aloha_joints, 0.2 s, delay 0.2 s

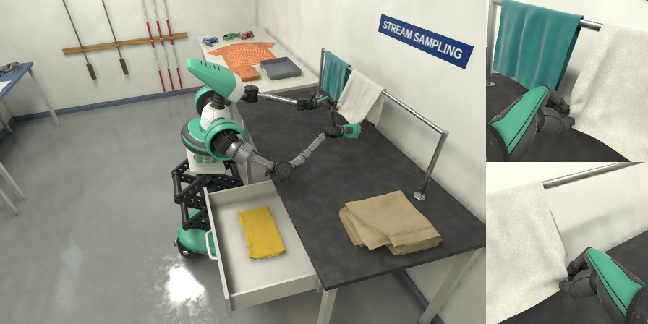R joints 68 27 -40 76 6 -38 102, 817 -160 931, 70 56 -45, 70 -66 27, 0, tips 15 36 125, 21 50 126, 4 49 126, -13 47 121, -28 49 110. L joints 93 27 -83 73 4 -44 142, 816 69 931, 71 -55 -45, -69 -67 -27, 0, tips 16 -38 125, 21 -54 126, 2 -52 126, -13 -47 122, -27 -49 110. Torso joints 142. Base. Camera -69 -1361 1830, 15 77 -62, 97 -25 -7
[1.630, 0.471, -1.456, 1.274, 0.064, -0.771, 2.472, 0.00, 0.016, -0.038, 0.125, 0.021, -0.054, 0.126, 0.002, -0.052, 0.126, -0.013, -0.047, 0.122, -0.027, -0.049, 0.110, 1.186, 0.470, -0.699, 1.329, 0.101, -0.661, 1.785, 0.00, 0.015, 0.036, 0.125, 0.021, 0.050, 0.126, 0.004, 0.049, 0.126, -0.013, 0.047, 0.121, -0.028, 0.049, 0.110, 0.142, 0.000, 0.000, 0.000]

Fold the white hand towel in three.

[1.634, 0.490, -1.453, 1.304, 0.063, -0.789, 2.471, 0.00, 0.021, -0.079, 0.100, 0.019, -0.028, 0.113, 0.005, -0.039, 0.119, -0.013, -0.047, 0.122, -0.027, -0.050, 0.109, 1.178, 0.485, -0.693, 1.359, 0.100, -0.675, 1.787, 0.00, 0.021, 0.079, 0.100, 0.018, 0.026, 0.113, 0.006, 0.036, 0.119, -0.013, 0.047, 0.121, -0.028, 0.049, 0.110, 0.142, -0.014, 0.000, 0.000]
